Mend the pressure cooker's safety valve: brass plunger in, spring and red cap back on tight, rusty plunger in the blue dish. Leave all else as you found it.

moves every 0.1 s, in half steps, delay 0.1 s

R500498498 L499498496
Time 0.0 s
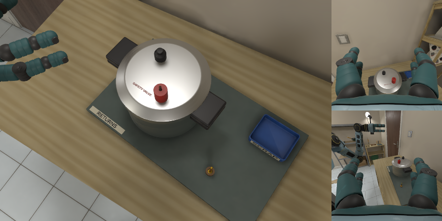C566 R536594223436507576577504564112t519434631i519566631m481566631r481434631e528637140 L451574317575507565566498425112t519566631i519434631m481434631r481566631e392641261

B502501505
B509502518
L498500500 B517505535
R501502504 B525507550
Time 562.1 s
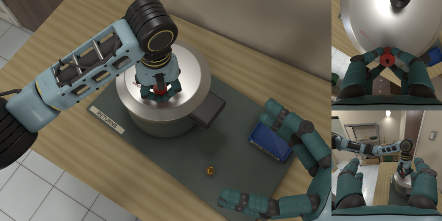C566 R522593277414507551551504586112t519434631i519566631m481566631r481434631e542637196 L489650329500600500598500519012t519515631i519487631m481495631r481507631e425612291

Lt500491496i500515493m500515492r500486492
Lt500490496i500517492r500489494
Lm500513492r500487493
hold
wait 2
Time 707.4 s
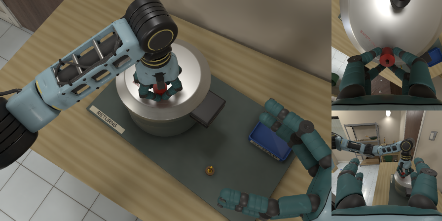C566 R522593277414507551551504586112t519434631i519566631m481566631r481434631e542637196 L489650330500600500598500519021t519519631i519482631m481492629r481508629e425612291

Lm500498500
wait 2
Lt499496500i500505500m500501501r500499501
Lr500498501
Lt500501500i500505500r500497501
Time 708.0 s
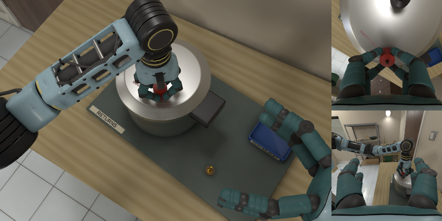C566 R522593277414507551551504586112t519434631i519566631m481566631r481434631e542637196 L489650330500600500598500519014t519515631i519485631m481491630r481508631e425612291

Lt500502500i500500499m500503501r500496501
Lm500504501r500496500
Li500500499m500504500
Lt500497499i500506498m500504498r500494497
Lt500492497i500513496m500510494r500488494
Lt500488496i500519493m500516491r500482490
Lt500491497i500515494m500513493r500484492
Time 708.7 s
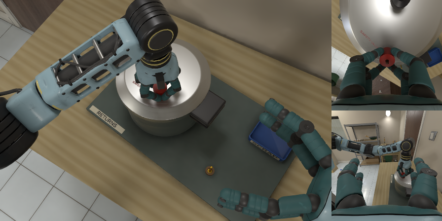C566 R522593277414507551551504586112t519434631i519566631m481566631r481434631e542637196 L489650330500600500598500519011t519514630i519488630m481496630r481505630e425612291

Lt500493498i500513495m500508496r500489494
Lt500492497i500515494m500508496r500489494
Li500516493m500511494r500486492
Lt499491496i500517492m500512493r500485492
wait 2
Lt500492497i500516493m500511494r500486492
Lt500493498i500513495m500509496r500489494
Lt500498499i500504498m500503498r500496498
Lt500501500i500499500m500499500r500501500
Lt500503500i500497500m500496500r500503500
Lt500504500i500496500m500496500r500504500
Li500497500
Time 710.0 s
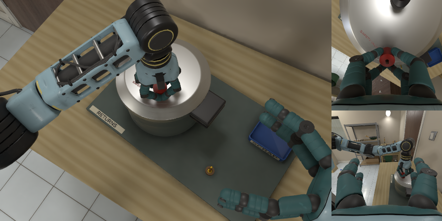C566 R522593277414507551551504586112t519434631i519566631m481566631r481434631e542637196 L489650330500600500598500519017t519517630i519485631m481494629r481505630e425612291

Lr500503500
Lt500498500i500500499m500498500r500503500
Lt500496500i500501500
hold
Lr500502501
hold
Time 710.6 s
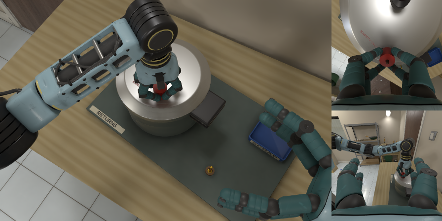C566 R522593277414507551551504586112t519434631i519566631m481566631r481434631e542637196 L489650330500600500598500519016t519517630i519485631m481491630r481508630e425612291

Lt499502500i500504500m500500502r500499501
Lr500498501
Lt500501501m500501502r500497501
Lt500501501i500499500m500503501r500496500
Lm500504500
Lt500497499i500505498m500504498r500495497
Lt500493497i500513495m500510494r500489494
Lt500489495i500519492m500516491r500483490
Lr500482490
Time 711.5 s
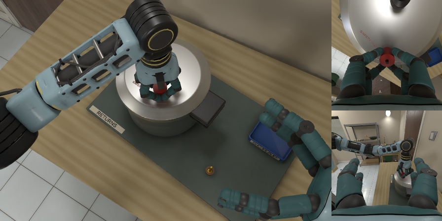C566 R522593277414507551551504586112t519434631i519566631m481566631r481434631e542637196 L489650330500600500598500519012t519515630i519487630m481494630r481506631e425612291

Lt500491497i500517493r500484492
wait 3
Lt500494498i500513495m500509495r500489494
Lt500498499i500504498m500503498r500496498
Lt500501500i500499500m500499500r500501500
Lt500503500i500497500m500497500r500504500
Lt500503500i500497500m500496500r500504500
Lm500497500
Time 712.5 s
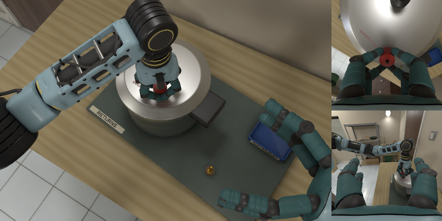C566 R522593277414507551551504586112t519434631i519566631m481566631r481434631e542637196 L489650330500600500598500519017t519518630i519485631m481494629r481505630e425612291

hold
Lt500498500
Lt500496500m500499500r500502501
hold
hold
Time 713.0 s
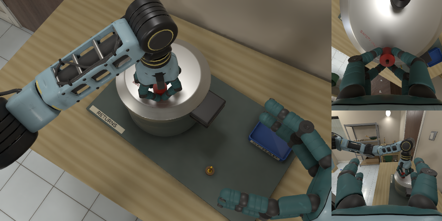C566 R522593277414507551551504586112t519434631i519566631m481566631r481434631e542637196 L489650330500600500598500519016t519516630i519484631m481492629r481507630e425612291

Lr500502500
Lt499502501i500504500m500500502r500498501
Lr500497501
Lm500501502
Lt500501500i500499500m500503501
Lt500499500i500502500m500501500r500498499
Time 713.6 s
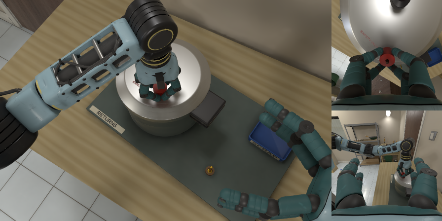C566 R522593277414507551551504586112t519434631i519566631m481566631r481434631e542637196 L489649330500600500598500519015t518517631i519486631m481492631r481506631e425612291

Lt500494498i500509497m500507496r500491496
Lt500490497i500516494m500513493r500485492
Lt500489496i500518492m500517491r500481490
hold
Lt500490496i500518492
hold
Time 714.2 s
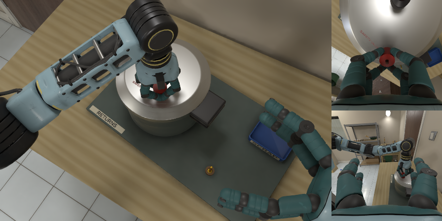C566 R522593277414507551551504586112t519434631i519566631m481566631r481434631e542637196 L489650330500600500598500519013t519515630i519486631m481496629r481504630e425612291

Li500517492
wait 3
Lt500493497i500513494m500510495r500488493
Lt500498499i500504498m500503498r500496498
Lt500501500i500499500m500499500r500501500
Lt500503500i500497500m500496500r500503500
Lt500504500i500496500m500495500r500505500
hold
hold
Lt500498500m500498500r500503501
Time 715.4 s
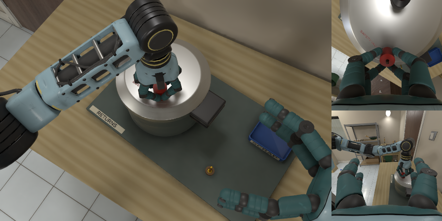C566 R522593277414507551551504586112t519434631i519566631m481566631r481434631e542637196 L489650330500600500598500519020t519519630i519483631m481491629r481507630e425612291

Lt500496500i500501500
Lt500497500i500501500r500503501
Lm500501500
Lm500501500
Lt500501501i500504500m500501502r500498501
Lr500497501
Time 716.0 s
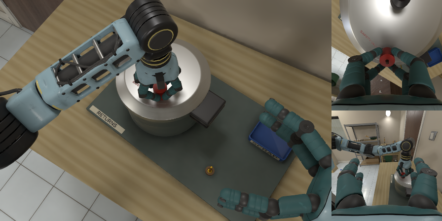C566 R522593277414507551551504586112t519434631i519566631m481566631r481434631e542637196 L489650330500600500598500519016t519518631i519485631m481491631r481508631e425612291

Li500504500m500502501r500496500
Li500499500m500504501
Lt500499500i500501500m500501500r500498499
Lt500494498i500508497m500507497r500492496
Lt500490496i500515494m500513493r500485493
Lt500488495i500519492m500517491r500481490
Lt499494498i500512495m500510495r500487494
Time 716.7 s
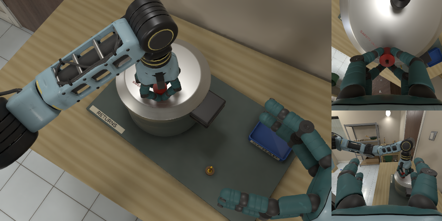C566 R522593277414507551551504586112t519434631i519566631m481566631r481434631e542637196 L489650330500600500598500519010t519514630i519487631m481494630r481505631e425612291

Lt499494498i500512495
Lt499493498i500514494m500509495
Lt500494498i500512495m500508496r500491496
Lm500507496
Lt500492497i500514494m500509495r500490495
Li500516493m500511494r500488493
Lt499490496i500517492m500512493r500486492
Lr500485491
Lt500495498i500509497m500506497r500492496
Lt501500500i500499500m500500501r500500501
Lt500502500i500498500m500498500r500503500
Lt500504500i500496500m500496500r500504500
Lt500504500m500496500r500504500
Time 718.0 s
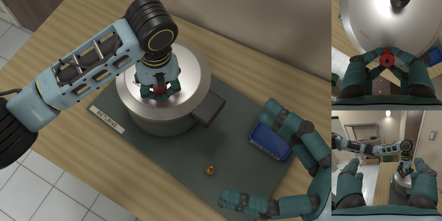C566 R522593277414507551551504586112t519434631i519566631m481566631r481434631e542637196 L489650330500600500598500519015t519516630i519485631m481495629r481505630e425612291

Lt500503500i500497500m500496500r500504500
Lt500501500m500497500r500504500
Lt500497500i500500499r500503500
Li500501500
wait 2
